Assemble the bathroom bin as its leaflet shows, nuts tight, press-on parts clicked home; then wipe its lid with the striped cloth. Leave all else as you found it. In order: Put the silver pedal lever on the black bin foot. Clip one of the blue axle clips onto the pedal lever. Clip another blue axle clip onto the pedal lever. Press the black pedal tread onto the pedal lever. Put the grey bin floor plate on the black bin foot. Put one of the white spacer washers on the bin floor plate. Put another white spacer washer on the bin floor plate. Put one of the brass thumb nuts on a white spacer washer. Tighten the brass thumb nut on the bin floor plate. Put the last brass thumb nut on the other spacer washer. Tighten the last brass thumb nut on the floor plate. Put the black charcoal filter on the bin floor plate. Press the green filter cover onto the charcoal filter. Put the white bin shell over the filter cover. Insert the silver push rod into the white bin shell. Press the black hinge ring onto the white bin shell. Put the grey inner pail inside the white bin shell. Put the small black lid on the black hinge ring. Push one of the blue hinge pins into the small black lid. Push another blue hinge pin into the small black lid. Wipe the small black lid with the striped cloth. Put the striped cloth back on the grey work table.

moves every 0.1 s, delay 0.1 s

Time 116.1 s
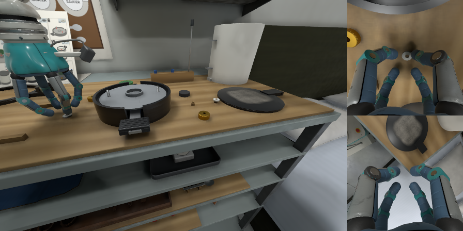C532 R567472315500598521594493534026t500480623i520500624m500520623r480500623e619419254 L435534311500600499586500449029t500521624i523500623m500478623r478500623e380450276 E500532

L502503498t500494497i492500497m500509496r508500497e502498501
L501504498t500501500i499500500m500501500r501500500e503499502
L501503499m500498501r498500501
L500503499i502500502m500496502
L500502499t500501500
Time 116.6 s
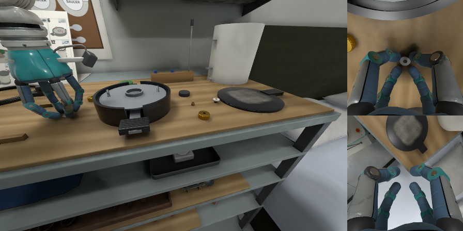C532 R567472315500598521594493534026t500480623i520500624m500520623r480500623e619419254 L436537311501600500586500449024t500519623i519500622m500482623r482500623e381450277 E500532

hold
Lt500496500i496500500m500504500r503500500
Li495500500m500505500r504500500
Lt500496500i495500500
Lt500495500i494500500m500505500r505500500
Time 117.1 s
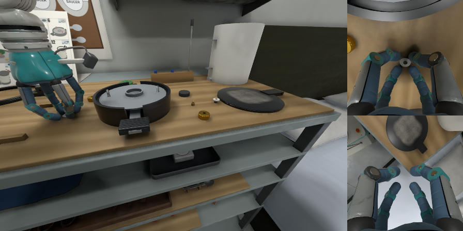C532 R567472315500598521594493534026t500480623i520500624m500520623r480500623e619419254 L436537311501600501586500449018t500516623i518500624m500485623r484500623e381450277 E500532

Lt500495500i493500499m500505500r504500500
L499501498t500495500i493500499m500505500r505500500
Lt500495500i492500499m500506500r505500500
Lt500501500i493500499m500501499r500500499
Lt500499499i497500499m500502499r501500499
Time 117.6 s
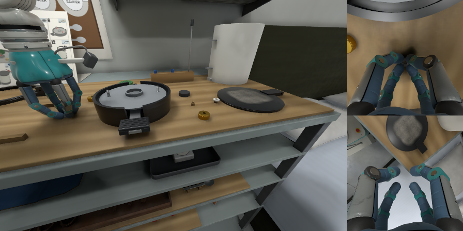C532 R567472315500598521594493534026t500480623i520500624m500520623r480500623e619419254 L436537311501600501586500449010t500512624i511500624m500488624r488500623e381450277 E500532

Lt500495497i494500496m500508496r506500497
Lt500492497i492500495m500511495r510500496
Li491500495
hold
Lt500496498
hold
Li493500497m500508496
Lt500501499i498500498m500503497r503500498
Lt500508501i506500500m500494500r495500500
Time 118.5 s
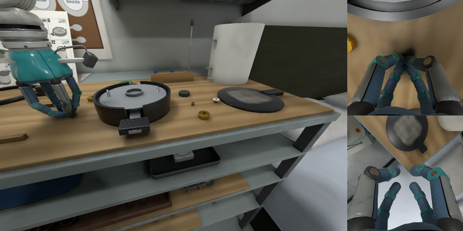C532 R567472315500598521594493534026t500480623i520500624m500520623r480500623e619419254 L436537311501600501586500449004t500508622i510500622m500491623r490500622e381450277 E500532

L500501499t500513501i511500501m500488500r489500501
Lt500514501i512500501m500487501r487500501
Lt500509501m500491501
Lr494500501
Lm500499500r496500501
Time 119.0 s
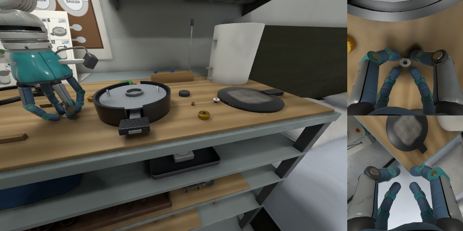C532 R567472315500598521594493534026t500480623i520500624m500520623r480500623e619419254 L436537311501600500586500449030t500522623i522500623m500479623r479500623e381451277 E500532

Lt500502501
L500499499
L500498499
L500497499r498500501
L500496499r500500501
L500492499t500499500r501500500
L499487499500499500500
L499485499500495500500
